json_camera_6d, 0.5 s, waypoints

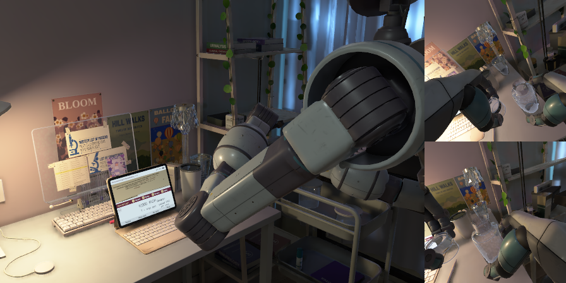R 163 166 1577, -72 69 8, -17 -29 94, 81, tips 22 8 153, 30 109 155, 6 109 154. L 97 104 1488, 0 95 33, 68 24 -69, 34, tips 21 -29 153, 30 -84 154, 6 -82 154. Camera 1459, 0 -96 -29
{"right": {"position": [0.163, 0.166, 1.577], "rotation": [-0.672, -0.664, -0.327, -0.173, -0.289, 0.942], "gripper": 0.081, "thumb": [0.022, 0.008, 0.153], "index": [0.030, 0.109, 0.155], "middle": [0.006, 0.109, 0.154]}, "left": {"position": [0.097, 0.104, 1.488], "rotation": [0.733, -0.219, 0.644, 0.680, 0.242, -0.692], "gripper": 0.034, "thumb": [0.021, -0.029, 0.153], "index": [0.030, -0.084, 0.154], "middle": [0.006, -0.082, 0.154]}}

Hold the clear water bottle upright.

{"right": {"position": [0.160, 0.168, 1.577], "rotation": [-0.673, -0.664, -0.326, -0.170, -0.290, 0.942], "gripper": 0.081, "thumb": [0.022, 0.007, 0.153], "index": [0.030, 0.109, 0.155], "middle": [0.006, 0.109, 0.154]}, "left": {"position": [0.099, 0.099, 1.487], "rotation": [0.709, -0.222, 0.670, 0.705, 0.246, -0.665], "gripper": 0.019, "thumb": [0.024, -0.055, 0.146], "index": [0.029, -0.067, 0.149], "middle": [0.006, -0.075, 0.151]}}
